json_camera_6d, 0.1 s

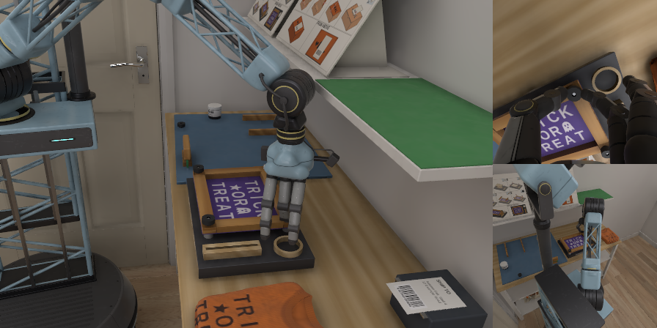R 99 104 993, 3 89 46, -32 44 -84, 22, tips 0 -25 175, 30 94 177, 0 20 177, -30 94 176. Base. Camera 621, 4 -89 -45
{"arm": {"position": [0.099, 0.104, 0.993], "rotation": [0.946, 0.120, -0.302, -0.324, 0.442, -0.837], "gripper": 0.022, "thumb": [0.000, -0.025, 0.175], "index": [0.030, 0.094, 0.177], "middle": [0.000, 0.020, 0.177], "ring": [-0.030, 0.094, 0.176]}, "base": [0.000, 0.000, 0.000]}

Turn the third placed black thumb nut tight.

{"arm": {"position": [0.100, 0.102, 0.993], "rotation": [0.946, 0.121, -0.302, -0.324, 0.445, -0.835], "gripper": 0.021, "thumb": [0.000, -0.026, 0.175], "index": [0.030, 0.094, 0.177], "middle": [0.000, 0.021, 0.177], "ring": [-0.030, 0.094, 0.176]}, "base": [0.000, 0.000, 0.000]}
